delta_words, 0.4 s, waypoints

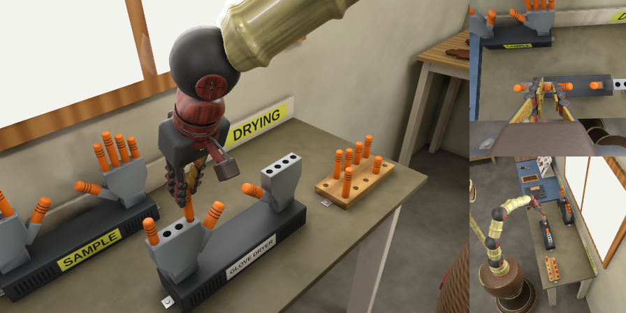R -118 385 456, -27 91 30, 77 2 64, 18. Base. Camera 651, -4 57 82, 100 8 0

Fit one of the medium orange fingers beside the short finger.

R down 19 near 1 tipaway 0 close 7 B500500500
